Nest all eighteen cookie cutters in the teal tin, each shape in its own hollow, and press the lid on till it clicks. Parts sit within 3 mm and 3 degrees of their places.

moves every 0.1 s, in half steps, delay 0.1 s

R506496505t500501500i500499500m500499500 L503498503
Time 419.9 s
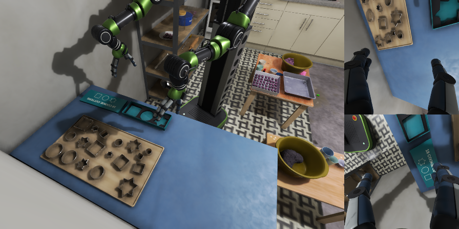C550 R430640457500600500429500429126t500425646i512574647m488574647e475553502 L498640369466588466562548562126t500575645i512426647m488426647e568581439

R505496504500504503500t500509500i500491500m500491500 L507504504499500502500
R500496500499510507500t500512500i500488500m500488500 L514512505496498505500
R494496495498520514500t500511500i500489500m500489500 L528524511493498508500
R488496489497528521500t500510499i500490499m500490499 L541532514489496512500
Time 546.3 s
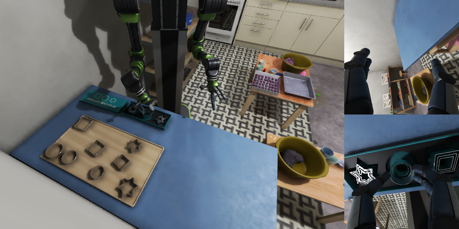C550 R462689414500600500412500548047t500468646i512532647m488532647e442655505 L570666413518532407494595531126t500575645i512426647m488426647e544644543

R502524501
R502516501
hold
hold
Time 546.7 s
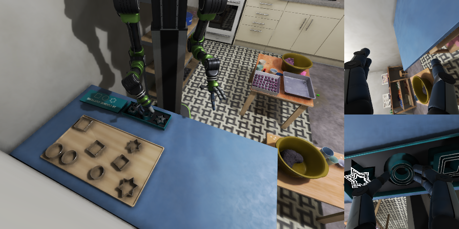C550 R462693414500600500412500548047t500468646i512532647m488532647e442655506 L570666413518532407494595531126t500575645i512426647m488426647e544644543

R499500502
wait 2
Rt500504499i500497499m500497499
Rt500499500i500499500m500499500
Rt500498500i500502500m500501500
Rt500497500i500503500m500503500
Rt500497500i500504500m500504500
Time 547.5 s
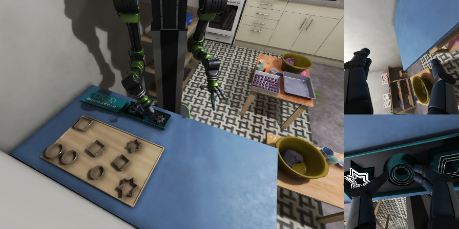C550 R462693414500600500412500548050t500465646i512533647m488533647e442655507 L570666413518532407494595531126t500575645i512426647m488426647e544644543

Rt500493500i500508500m500508500
Rt500492500i500508500m500508500
hold
hold
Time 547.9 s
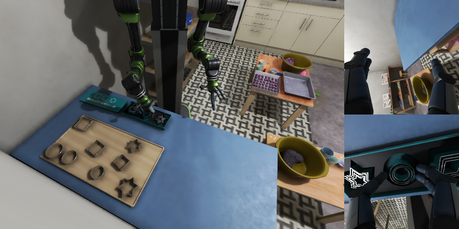C550 R462693414500600500412500548065t500458646i512540647m488541647e442655507 L570666413518532407494595531126t500575645i512426647m488426647e544644543

hold
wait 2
R500490500
R500476500
R498454490500498500500
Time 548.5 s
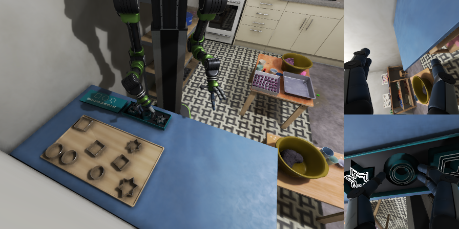C550 R462692414500600500412500548068t500457646i512542647m488542647e442655507 L570666413518532407494595531126t500575645i512426647m488426647e544644543

R492430469500494500500
R486426437500490500500
R480442405500486500500
R474466381500484500500
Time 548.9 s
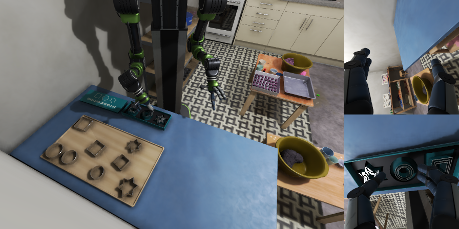C550 R461682408501600500411501545068t500457646i512542647m488542647e443656499 L570666413518532407494595531126t500575645i512426647m488426647e544644543

R470484367500482500500
R468492363500482500500
R470494362499482502500
R468498363499482502500
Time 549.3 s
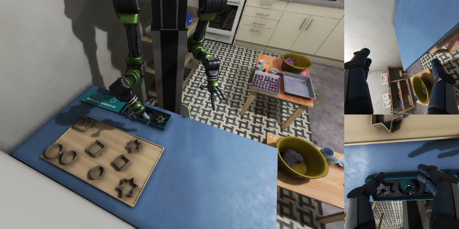C550 R457680386501600500407500536068t500457646i512542647m488542647e442655476 L570666413518532407494595531126t500575645i512426647m488426647e544644543

R470502365499482502500
R472512377497484500500
R478526398
R485532429497494500500
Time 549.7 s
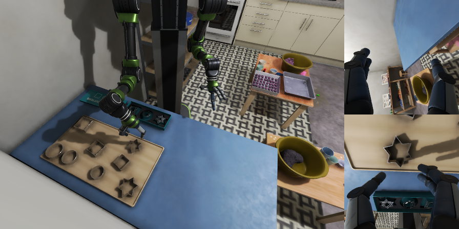C550 R452681364500600500403500526068t500457646i512542647m488542647e441647454 L570666413518532407494595531126t500575645i512426647m488426647e544644543

R492528461
R496518483
hold
R499504502
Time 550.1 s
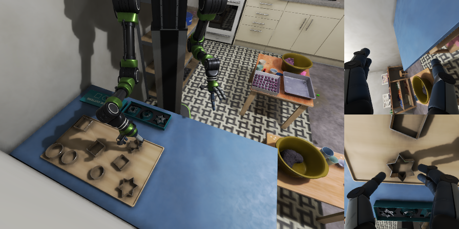C550 R451685357500600500403500524068t500457646i512542647m488542647e440643446 L570666413518532407494595531126t500575645i512426647m488426647e544644543

hold
R500500503
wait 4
R502498504
hold
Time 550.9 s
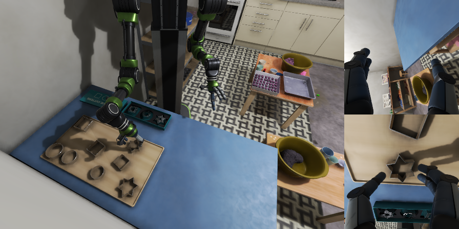C550 R451686357500600499403500525068t500457646i512542647m488542647e440644447 L570666413518532407494595531126t500575645i512426647m488426647e544644543

hold
hold
R500508506501498498500
R500518506501496498500
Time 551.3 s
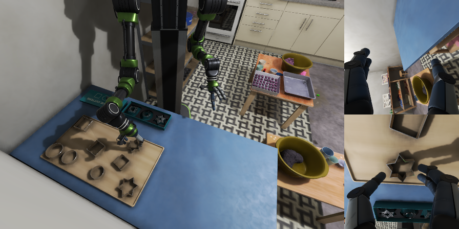C550 R451686357500600499403500525068t500457646i512542647m488542647e440644447 L570666413518532407494595531126t500575645i512426647m488426647e544644543

R499532507
R500538506
R500534503
R500522503
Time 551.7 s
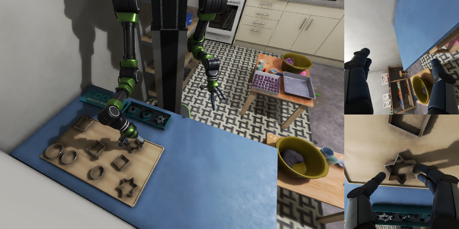C550 R451691358501600500403501523068t500457646i512542647m488542647e440644447 L570666413518532407494595531126t500575645i512426647m488426647e544644543

hold
hold
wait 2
Rt500505500i500495500m500495500
hold
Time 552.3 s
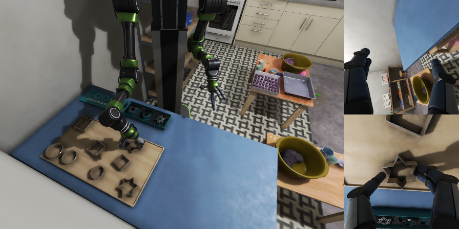C550 R451693358501600500403501523068t500457646i512542647m488542647e440644448 L570666413518532407494595531126t500575645i512426647m488426647e544644543

Rt500505500i500495500m500495500
Rt500505500i500495500m500495500
Rt500505500i500495500m500495500
Rt500505500i500495500m500495500
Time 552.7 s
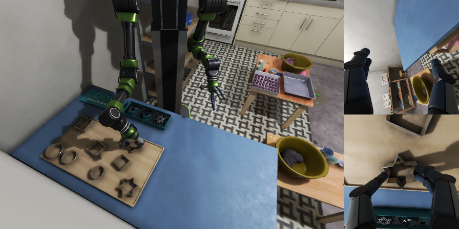C550 R451693358501600500403501523055t500464646i512535647m488536647e440644448 L570666413518532407494595531126t500575645i512426647m488426647e544644543

Rt500502500i500499500m500499500
Rt500505499i500496499m500496499
Rt500507499i500495499m500495499
hold
Rt500507499i500494499m500494499
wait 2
R502484501
R502464504
R509436514500502500500
R522418530500504500500
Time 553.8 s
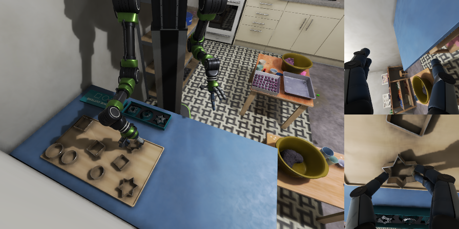C550 R451691358501600500403501523054t500464646i512535647m488535647e440644448 L570666413518532407494595531126t500575645i512426647m488426647e544644543

R544424560500508500500
R565444586500510500500
R579470607502512501500
R585488615502512501500
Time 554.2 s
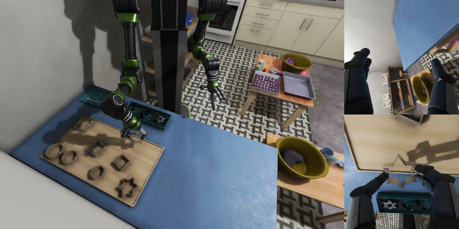C550 R458679368500600500404501527054t500464646i512535646m488535647e443649458 L570666413518532407494595531126t500575645i512426647m488426647e544644543

R587496616500514500500
R587500616500514500500
R585502615500514500500
R584508614501512498500
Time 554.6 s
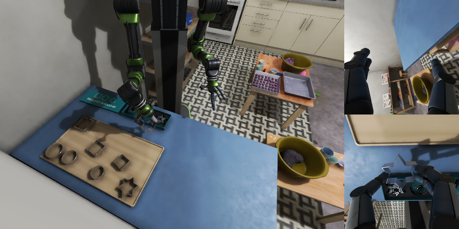C550 R470678385500600499406500534054t500464646i512535646m488535647e445653471 L570666413518532407494595531126t500575645i512426647m488426647e544644543

R572522597501510498500
R557534577
R534534549
R517526526
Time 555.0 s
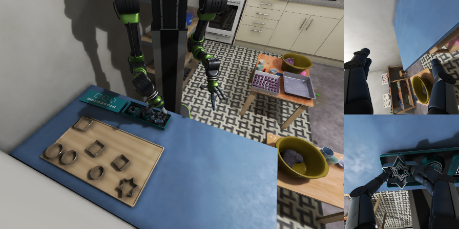C550 R482681401500600500408500539054t500464646i512535646m488535647e445656486 L570666413518532407494595531126t500575645i512426647m488426647e544644543

R505516510
hold
hold
hold
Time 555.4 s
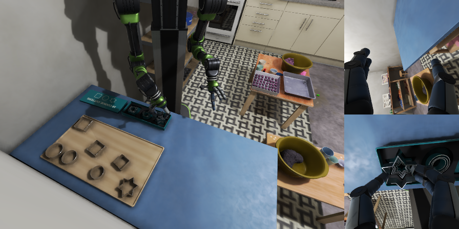C550 R484684404500600500408500539054t500464646i512535646m488535647e444656489 L570666413518532407494595531126t500575645i512426647m488426647e544644543

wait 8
R499508502500502500500
R497518503
R497528503
R499530504
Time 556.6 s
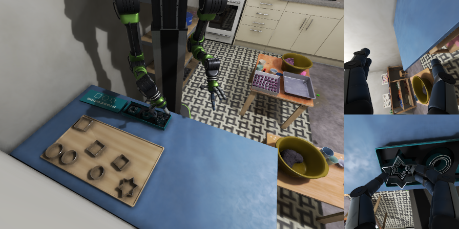C550 R484686404500600500408500540054t500464646i512535646m488535647e444656490 L570666413518532407494595531126t500575645i512426647m488426647e544644543

R499532504498500499500
R500530503
R499524502
R500514500
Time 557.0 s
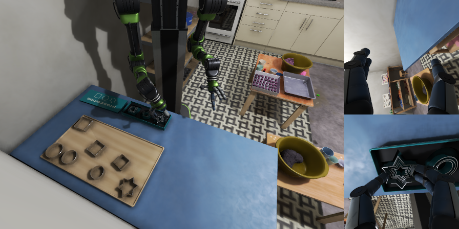C550 R484691405500600500408500540054t500464646i512535646m488535647e443656492 L570666413518532407494595531126t500575645i512426647m488426647e544644543

hold
hold
hold
Rt500506499i500496500m500496500
Rt500502500i500499500m500499500
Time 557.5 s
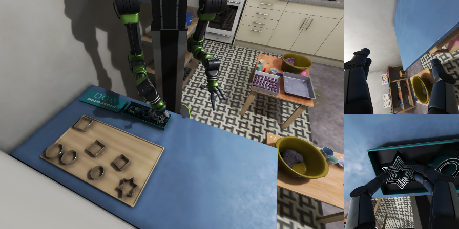C550 R484693405501600500408501540054t500464646i512535646m488535647e443656492 L570666413518532407494595531126t500575645i512426647m488426647e544644543

Rt500499500i500501500m500501500
Rt500497500i500502500m500502500
Rt500496500i500503500m500503500
Rt500496500i500504500m500504500
Ri500503500m500503500
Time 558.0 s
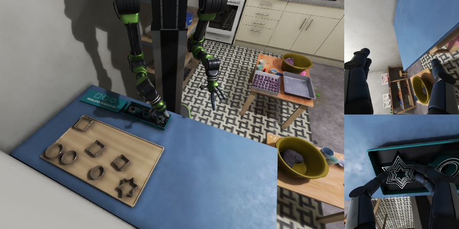C550 R484693405501600500408501540059t500461646i512537647m488537647e443656492 L570666413518532407494595531126t500575645i512426647m488426647e544644543

hold
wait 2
R499496502
R499484502
R497466497
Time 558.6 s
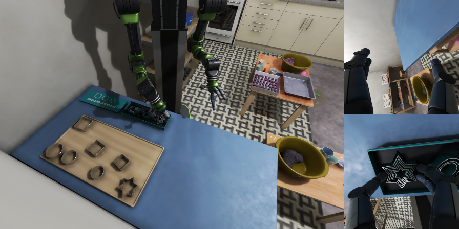C550 R484693405501600500408501540064t500459646i512540647m488540647e443656492 L570666413518532407494595531126t500575645i512426647m488426647e544644543

R486440482500504500500
R473424461500506500500
R453432429500510500500
R436454406502512501500
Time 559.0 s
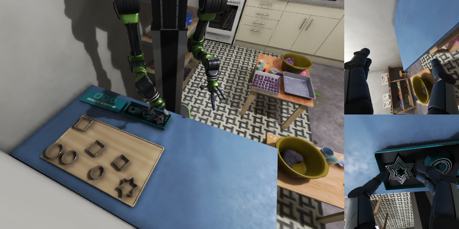C550 R482683401501600499409501542064t500459646i512540647m488540647e445656485 L570666413518532407494595531126t500575645i512426647m488426647e544644543

R423478390502512501500
R419490383500512500500
R418496381499514502500
R418496381499514502500
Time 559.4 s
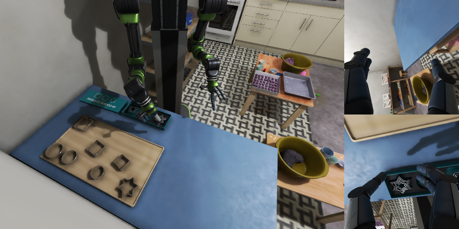C550 R470680383501600500412501548064t500459646i512540647m488540647e445653469 L570666413518532407494595531126t500575645i512426647m488426647e544644543

R418496381499514502500
R417496382499514502500
R417498382499514502500
R417498382499512502500
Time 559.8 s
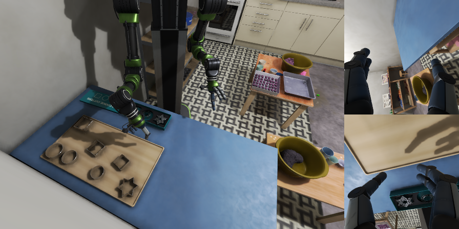C550 R459679365500600500416500554064t500459646i512540647m488540647e443649457 L570666413518532407494595531126t500575645i512426647m488426647e544644543

R418500381497512500500
R421504383497512500500
R431518400497510500500
R444530421499508502500
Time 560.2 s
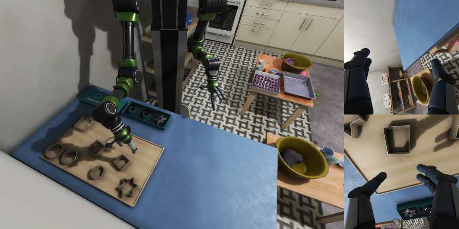C550 R446680345501600500420500560064t500459646i512540647m488540647e438639440 L570666413518532407494595531126t500575645i512426647m488426647e544644543

R466532451
R483526477
R495514493
R500506500
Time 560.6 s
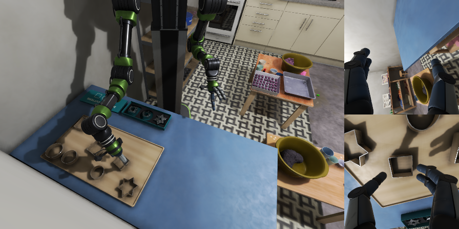C550 R439685334500600501422500563064t500459646i512540647m488540647e435632431 L570666413518532407494595531126t500575645i512426647m488426647e544644543

hold
hold
hold
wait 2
R503498503
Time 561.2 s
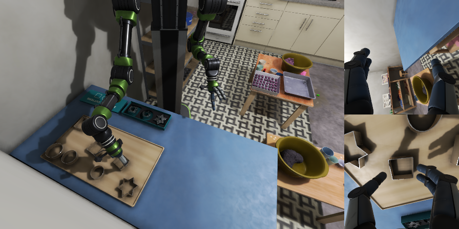C550 R439686334500600500422500563064t500459646i512540647m488540647e435632431 L570666413518532407494595531126t500575645i512426647m488426647e544644543

hold
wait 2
R500508503500498500500t500497500i500503500m500503500
R502518504
R502532504
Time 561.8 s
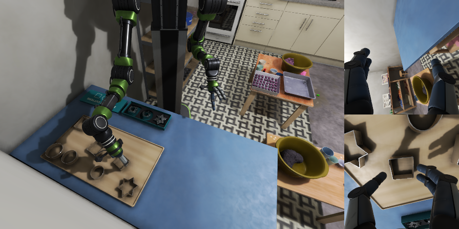C550 R439686334500600500422500563065t500458646i512540647m488540647e435632431 L570666413518532407494595531126t500575645i512426647m488426647e544644543

R502538504500498500500
R502532501
R502520501
R500508500
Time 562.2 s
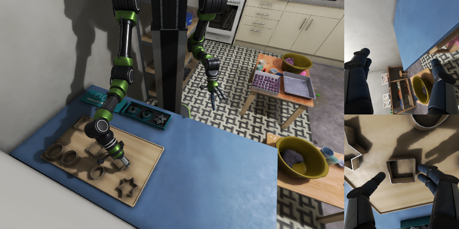C550 R439692334500600500421500562070t500456646i512543647m488543647e435632431 L570666413518532407494595531126t500575645i512426647m488426647e544644543

hold
hold
R500498503
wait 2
Rt500505500i500495500m500495500
hold
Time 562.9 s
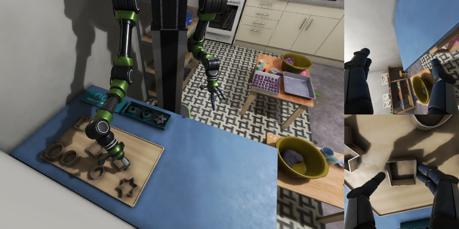C550 R439693334500600500421500562070t500456646i512543647m488543647e435631430 L570666413518532407494595531126t500575645i512426647m488426647e544644543

Rt500505500i500495500m500495500
Rt500505500i500495500m500495500
Rt500505500i500495500m500495500
Rt500505500i500495500m500495500
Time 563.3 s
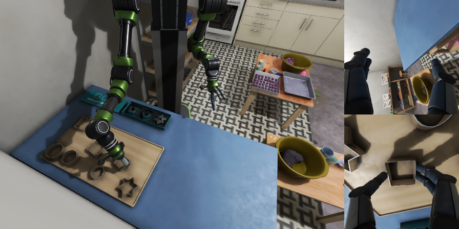C550 R439693334500600500421500562058t500462646i512537647m488537647e435631430 L570666413518532407494595531126t500575645i512426647m488426647e544644543

Rt500502500i500499500m500499500
Rt500505499i500496499m500496499
Rt500507499i500495499m500495499
hold
Rt500507499i500494499m500494499
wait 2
R500484503
R499466504
R500436516498498499500
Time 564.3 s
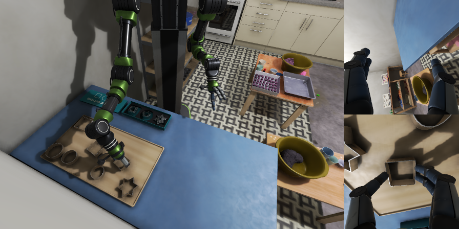C550 R439692334500600500421500562056t500463646i512536646m488536646e435632431 L570666413518532407494595531126t500575645i512426647m488426647e544644543

R501418535500496500500
R502424571500494500500
R504444605500492500500
R504470629501490498500
